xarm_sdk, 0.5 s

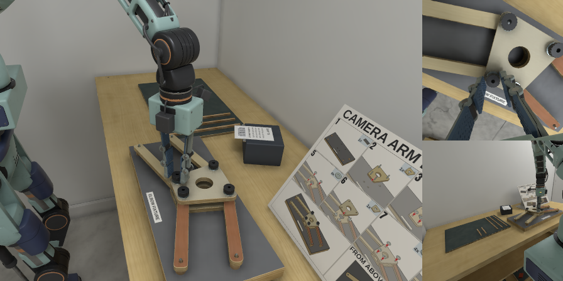R 447 -355 103, 0 0 -100, 68 -74 0, 30. Base. Camera 302 -897 541, 33 78 -53, 93 -36 5
arm.set_servo_cartesian([446.9, -355.1, 103.2, -179.8, -0.1, 42.6])
arm.set_gripper_position(185)
base.move(0.0, 0.0, 0.0)

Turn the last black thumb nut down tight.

arm.set_servo_cartesian([446.8, -355.0, 103.1, -179.7, -0.3, 102.2])
base.move(-0.1, 0.1, 0.0)
